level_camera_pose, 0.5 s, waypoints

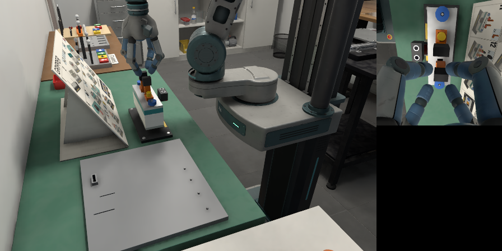R -142 320 862, 0 100 1, -92 -1 39, 35, tips 0 -27 157, 27 0 157, 0 27 157, -28 0 157. Base. Camera 1359, 0 53 85, 100 1 0
R464580465500600501408499539035t500500500i500500500m500500500r500500500 B500500500

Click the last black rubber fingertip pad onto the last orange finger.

R470575466499600501403499525035i501500500
